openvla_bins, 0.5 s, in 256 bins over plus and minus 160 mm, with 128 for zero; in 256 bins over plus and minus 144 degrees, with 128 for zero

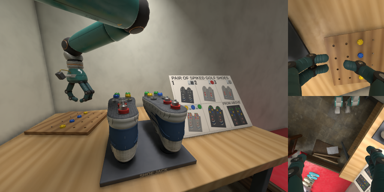R 325 -91 -6, 0 98 19, -69 -14 71, 126, tips 0 -75 146, 12 74 147, -12 74 147. L -296 26 444, 0 98 18, -98 -4 22, 28, tips 0 23 130, 12 -22 131, -12 -22 131. Base. Head 46 11. Camera 256, 0 -98 -19

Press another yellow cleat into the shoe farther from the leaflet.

128 128 128 128 128 128 255 128 128 128 128 128 128 128 128 128 63 190 140 128 126 128 56 128 128 128 128 128 128 128 128 128 128 128 128 128 128
